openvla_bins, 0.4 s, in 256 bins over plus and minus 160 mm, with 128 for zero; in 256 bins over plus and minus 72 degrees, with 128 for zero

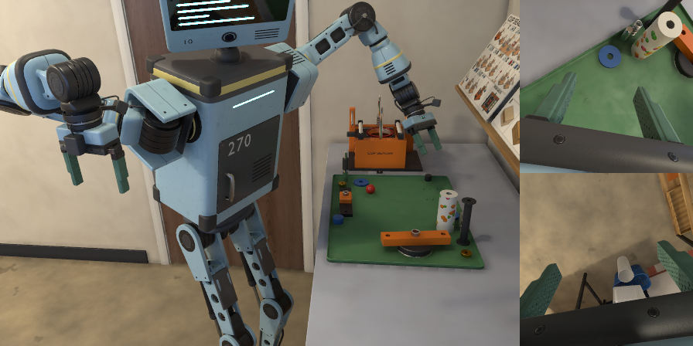R -320 18 933, 8 90 43, 91 12 -41, 110. L 582 -83 1589, 35 92 -15, -83 23 -51, 66. Base. Camera 1627, -7 -90 -43

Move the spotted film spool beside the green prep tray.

128 128 128 128 128 128 255 131 131 124 128 128 128 153 128 128 128
